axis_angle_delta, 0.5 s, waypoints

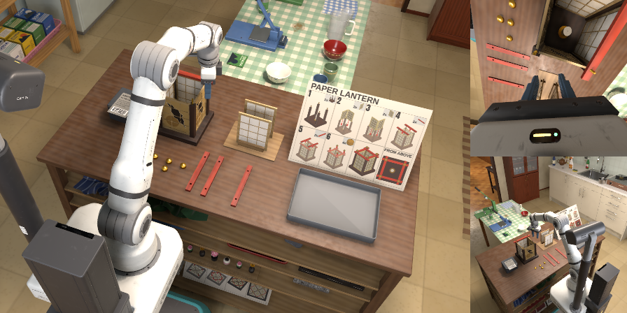R 633 -13 229, -1 -1 -100, 93 36 -1, 40. Base. Camera -476 -407 1282, 63 16 -76, 31 -95 6

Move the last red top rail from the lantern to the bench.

position: 8.9 9.8 4.3; rotation: 0.01 -0.01 -1.00 22.1
base: 0.0 0.0 0.0
